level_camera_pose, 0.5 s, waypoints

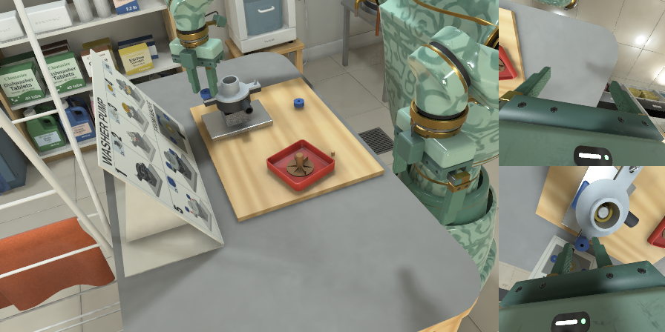R -166 527 893, 1 100 0, 90 -1 -44, 38. L 208 490 473, 0 100 0, 31 0 -95, 110. Base. Camera 658, -8 66 75, 99 11 0
R459632473501600500590499456038 L552622368500600500531500405110 B500500500

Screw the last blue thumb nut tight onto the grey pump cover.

R468621476501600500600499500038
